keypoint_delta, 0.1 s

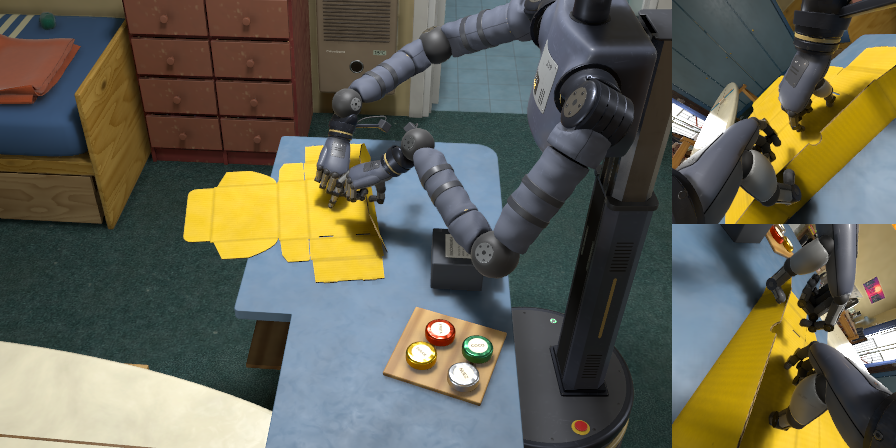R -29 1220 1609, -23 97 -1, -6 -2 -100, 45, tips 8 5 124, 14 87 126, 6 43 72, -10 41 65, -21 39 58. L 36 1179 1521, -12 99 2, 98 12 -14, 23, tips 19 -22 107, 16 -77 107, 6 -43 75, -10 -40 66, -22 -39 59. Base. Camera 1236, -1 63 77, 100 2 0

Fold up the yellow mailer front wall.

R498525503506501511505502496t508495500i501506500m500500500r500500500l500500500 L523502500506501499497500503t499501500i500500500m500500499r500500500l500500500 B500500500
